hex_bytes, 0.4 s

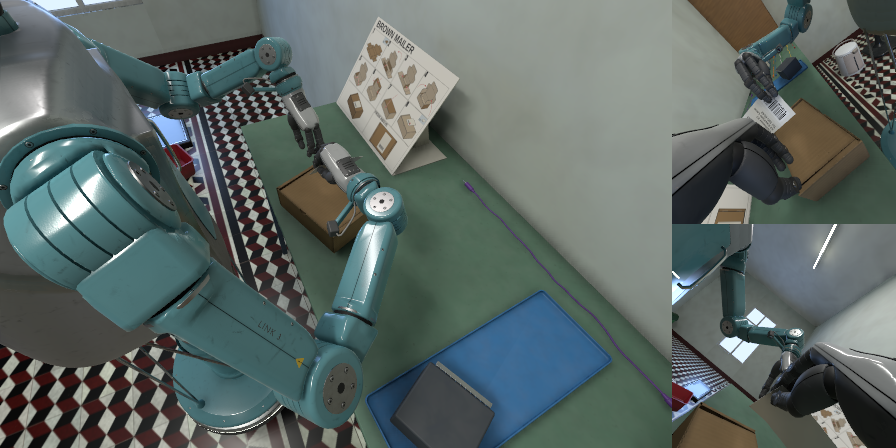R -45 478 524, -40 68 62, -30 -73 61, 0, tips 15 41 124, 21 52 126, 4 53 125. L -87 527 649, 0 100 0, -68 0 73, 20, tips 15 -29 124, 21 -64 126, 4 -64 125. Base. Camera 1467, -2 79 61, 100 2 0

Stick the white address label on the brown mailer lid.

91B77A8B869596963AFFF8008008008008008008008008007E7768856800800800C96800800800800800800800800800800800800
